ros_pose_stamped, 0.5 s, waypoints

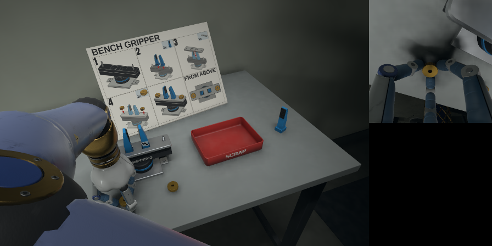R 576 76 14, 0 0 -100, -49 -87 1, 27, tips 0 -22 146, 18 11 145, -18 10 146. Camera 214 144 492, 62 -48 -62, -66 -75 -8
pose: {position: {x: 0.5757, y: 0.0758, z: 0.0145}, orientation: {x: 0.968, y: -0.251, z: -0.002, w: 0.002}}
gripper: {position: 0.0267}
thumb: {thumb_x: 0.0000, thumb_y: -0.0225, thumb_z: 0.1456}
index: {index_x: 0.0183, index_y: 0.0107, index_z: 0.1454}
middle: {middle_x: -0.0177, middle_y: 0.0102, middle_z: 0.1459}

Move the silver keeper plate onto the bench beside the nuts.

pose: {position: {x: 0.5757, y: 0.0758, z: 0.0173}, orientation: {x: 0.968, y: -0.251, z: -0.001, w: 0.002}}
gripper: {position: 0.0420}
thumb: {thumb_x: 0.0000, thumb_y: -0.0295, thumb_z: 0.1466}
index: {index_x: 0.0253, index_y: 0.0142, index_z: 0.1463}
middle: {middle_x: -0.0257, middle_y: 0.0142, middle_z: 0.1469}
